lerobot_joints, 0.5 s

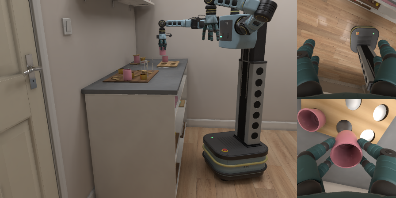R joints 116 76 -116 69 -84 92 81, 453 -569 980, 0 0 -100, 0 100 0, 38, tips 20 -27 131, 19 27 131, -19 29 131, -19 -29 131. L joints 144 75 -117 124 -65 104 -41, 349 289 1095, 0 0 -100, 0 -100 0, 112, tips 19 66 131, 19 -66 131, -19 -66 131, -19 66 131. Torso joints 672. Base. Camera 966 1762 1171, -15 -95 -27, -99 16 -4
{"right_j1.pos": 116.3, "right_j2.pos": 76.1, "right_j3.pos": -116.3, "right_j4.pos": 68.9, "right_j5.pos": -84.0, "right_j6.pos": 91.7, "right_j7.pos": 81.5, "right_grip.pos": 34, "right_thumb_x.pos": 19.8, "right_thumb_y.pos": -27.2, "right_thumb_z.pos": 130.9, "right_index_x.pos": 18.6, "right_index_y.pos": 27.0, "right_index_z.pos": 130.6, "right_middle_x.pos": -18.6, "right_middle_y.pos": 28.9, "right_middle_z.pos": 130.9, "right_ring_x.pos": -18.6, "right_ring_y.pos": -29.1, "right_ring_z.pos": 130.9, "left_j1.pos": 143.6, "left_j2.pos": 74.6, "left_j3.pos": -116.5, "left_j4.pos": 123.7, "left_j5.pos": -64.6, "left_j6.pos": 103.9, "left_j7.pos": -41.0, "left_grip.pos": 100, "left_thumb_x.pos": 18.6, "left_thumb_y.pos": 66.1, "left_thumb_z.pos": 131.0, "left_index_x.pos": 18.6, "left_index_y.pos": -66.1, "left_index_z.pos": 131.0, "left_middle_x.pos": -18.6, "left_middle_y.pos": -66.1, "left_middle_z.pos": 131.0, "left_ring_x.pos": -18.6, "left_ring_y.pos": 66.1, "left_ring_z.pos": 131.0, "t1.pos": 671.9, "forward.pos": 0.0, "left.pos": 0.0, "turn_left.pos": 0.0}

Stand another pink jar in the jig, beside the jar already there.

{"right_j1.pos": 116.6, "right_j2.pos": 76.4, "right_j3.pos": -116.2, "right_j4.pos": 69.3, "right_j5.pos": -84.3, "right_j6.pos": 91.9, "right_j7.pos": 81.6, "right_grip.pos": 21, "right_thumb_x.pos": 19.0, "right_thumb_y.pos": -18.1, "right_thumb_z.pos": 128.9, "right_index_x.pos": 19.6, "right_index_y.pos": 14.0, "right_index_z.pos": 127.6, "right_middle_x.pos": -17.6, "right_middle_y.pos": 12.9, "right_middle_z.pos": 126.9, "right_ring_x.pos": -17.6, "right_ring_y.pos": -13.1, "right_ring_z.pos": 126.9, "left_j1.pos": 143.8, "left_j2.pos": 74.9, "left_j3.pos": -116.4, "left_j4.pos": 124.0, "left_j5.pos": -64.5, "left_j6.pos": 104.1, "left_j7.pos": -40.9, "left_grip.pos": 100, "left_thumb_x.pos": 18.6, "left_thumb_y.pos": 66.1, "left_thumb_z.pos": 131.0, "left_index_x.pos": 18.6, "left_index_y.pos": -66.1, "left_index_z.pos": 131.0, "left_middle_x.pos": -18.6, "left_middle_y.pos": -66.1, "left_middle_z.pos": 131.0, "left_ring_x.pos": -18.6, "left_ring_y.pos": 66.1, "left_ring_z.pos": 131.0, "t1.pos": 671.9, "forward.pos": -7.0, "left.pos": 2.4, "turn_left.pos": -1.5}
